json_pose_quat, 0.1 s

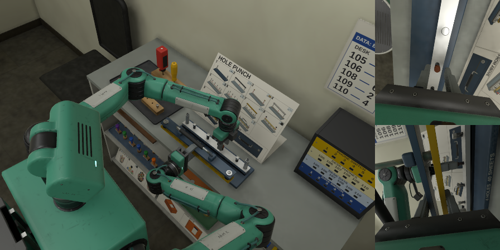R 534 94 141, 99 13 -1, -1 1 -100, 33. L 659 68 81, 0 0 -100, 99 12 0, 32. Base. Camera 29 -411 1151, 42 47 -78, 77 -63 3
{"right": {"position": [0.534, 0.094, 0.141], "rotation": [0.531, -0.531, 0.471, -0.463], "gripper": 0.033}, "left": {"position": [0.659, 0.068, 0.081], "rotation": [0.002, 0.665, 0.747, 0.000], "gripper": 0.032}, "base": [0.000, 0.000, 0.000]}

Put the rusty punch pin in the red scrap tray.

{"right": {"position": [0.534, 0.094, 0.143], "rotation": [0.532, -0.530, 0.470, -0.464], "gripper": 0.000}, "left": {"position": [0.658, 0.067, 0.076], "rotation": [0.003, 0.665, 0.747, 0.001]}}
